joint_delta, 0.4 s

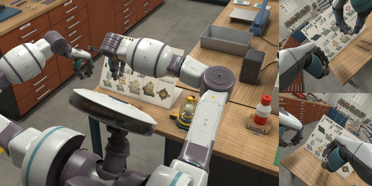R joints 141 2 -84 93 -111 88 -96, 678 305 187, -1 7 -100, 99 16 0, 17, tips 22 39 153, 34 76 154, 9 77 154. L joints 119 86 -66 111 89 -70 12, 664 488 140, 0 -1 -100, -97 24 0, 16, tips 22 -40 153, 34 -75 155, 9 -77 154. Torso joints 298. Base. Camera -391 -361 1021, 71 36 -60, 45 -89 -1

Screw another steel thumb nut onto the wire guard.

R504614516591523503477485t501505499i500498499m500499500 L538432453576428490660485t502495499i500503499m500502499 B500500500
